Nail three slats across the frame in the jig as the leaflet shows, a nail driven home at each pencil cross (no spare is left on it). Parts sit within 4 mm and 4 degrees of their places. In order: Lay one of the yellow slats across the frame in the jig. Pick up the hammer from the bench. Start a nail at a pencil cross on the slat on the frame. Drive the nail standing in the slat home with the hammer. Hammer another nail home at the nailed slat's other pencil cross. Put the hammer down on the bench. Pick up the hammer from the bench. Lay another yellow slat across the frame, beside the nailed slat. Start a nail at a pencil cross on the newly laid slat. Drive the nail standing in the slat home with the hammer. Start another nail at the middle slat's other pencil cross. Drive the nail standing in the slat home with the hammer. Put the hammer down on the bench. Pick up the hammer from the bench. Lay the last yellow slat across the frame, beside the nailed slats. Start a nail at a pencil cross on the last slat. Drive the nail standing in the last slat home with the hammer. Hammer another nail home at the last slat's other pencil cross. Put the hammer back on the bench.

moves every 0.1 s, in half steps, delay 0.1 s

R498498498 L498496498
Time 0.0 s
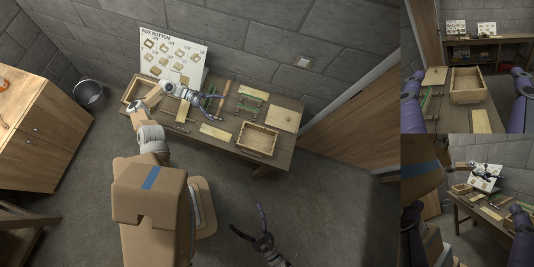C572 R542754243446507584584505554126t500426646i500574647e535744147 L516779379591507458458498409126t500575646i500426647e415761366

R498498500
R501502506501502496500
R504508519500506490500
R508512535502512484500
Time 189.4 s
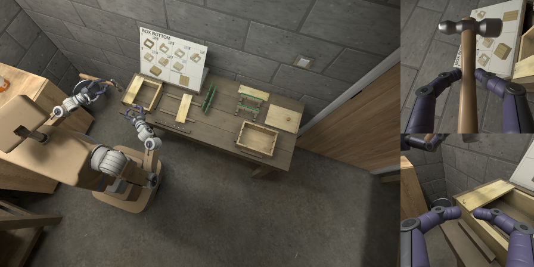C572 R387815398449524583585500553015t500484630i500516631e421813287 L355788424584486553527595484015t500518646i500486646e255816353

L502696445516500547500
L498544483504500511500
L495336540488500462500e517500553
L496332542488502462500e520498558
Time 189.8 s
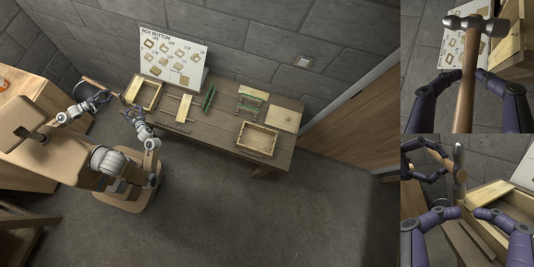C572 R387815397449524583585500553015t500484630i500516631e421813287 L355803420584493553515598488016t500518646i500486646e252816347

L498450510497502487500e505498515
L499614467509500525500e482500463
L503696443514498546500e476502445
L500538484502500509500e496502489
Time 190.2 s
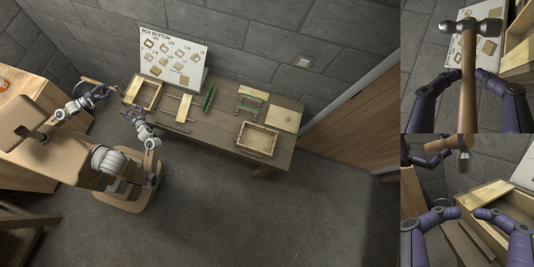C572 R387815397449524583585500553015t500484630i500516631e421813287 L356806420585495553513598488015t500518646i500486646e252816350

L495338538488500462500
L496332542488500462500
L498448510497500487500
L501614467508500527500
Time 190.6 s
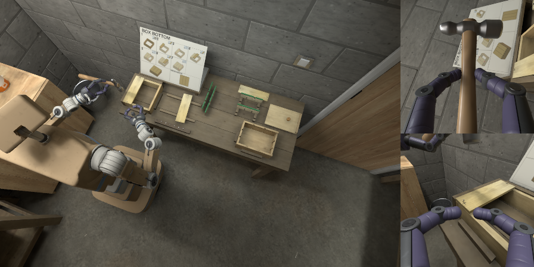C572 R387815398449524583585500553015t500484630i500516631e422813287 L355788424584486553526595484015t500518646i500486646e254816353

L500696445516500547500i500538475
L497540485504500509500
L495338540489500460500
L496328544489500460500i500536478
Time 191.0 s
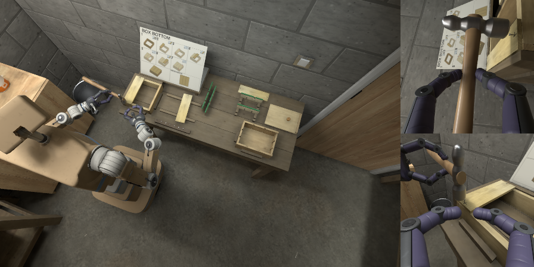C572 R387815397449524583585500553015t500484630i500516631e421814287 L355803420584493553516598488016t500519646i500486646e251816347

L498454508496502489500
L501614467508500527500
L502696445516500547500
L498540483504500509500
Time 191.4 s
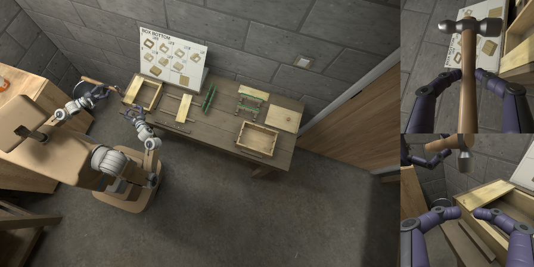C572 R387815397449524583585500553015t500484630i500516631e421813287 L356806420585496553513598488015t500518646i500486646e253816350

L495336540489500460500i500538476
L496330544487500460500
L498450508496500489500
L502612466510500527500
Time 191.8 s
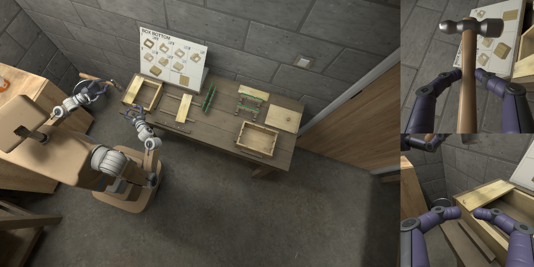C572 R387815398449524583585500553015t500484630i500516631e422813287 L355788424583486553526595484015t500518646i500486646e255816353

L502694445516500547500
L497544485502500509500
L495338538488500462500
L496328542487500460500
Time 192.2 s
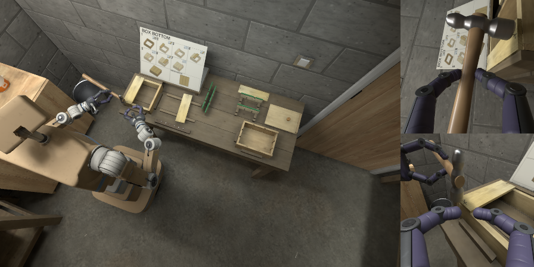C572 R387815397449524583585500553015t500484630i500516631e421814287 L355803420585493553515598488016t500518646i500486646e252816347

L498454510494500488500
L501616467508500527500
L502696445516500547500
L497542485504500509500e489498493
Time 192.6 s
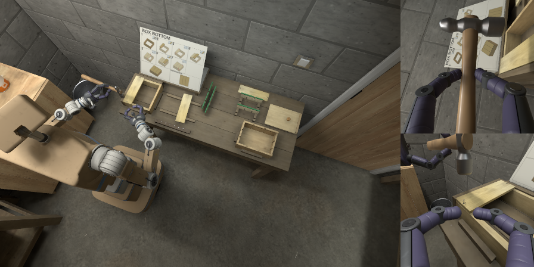C572 R387815397449524583585500553015t500484630i500516631e421813287 L356806419585496553512598487015t500518646i500486646e253816349

L495330540489500460500
L496332542489500460500
L498448510497500487500
L499614467508500527500
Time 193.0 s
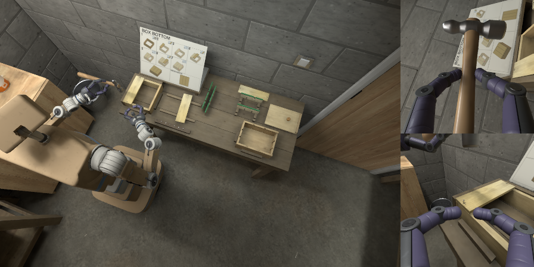C572 R387815398449524583585500553015t500484630i500516631e421813287 L355788424583486553526595484015t500518646i500486646e255816353

L500696445514500546500
L499536485503500507500
L497336538489500460500
L496326544489500460500
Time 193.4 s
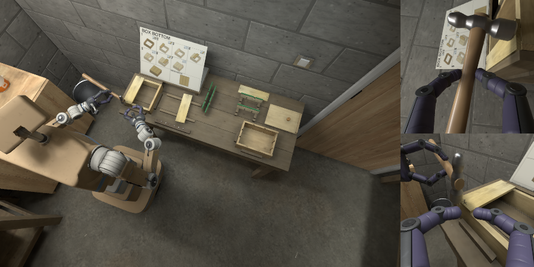C572 R387815397449524583585500553015t500484630i500516631e421814287 L355803420585493553515598488016t500519646i500486646e252816347

L497434514495502485500
hold
L497492495501500496500
hold
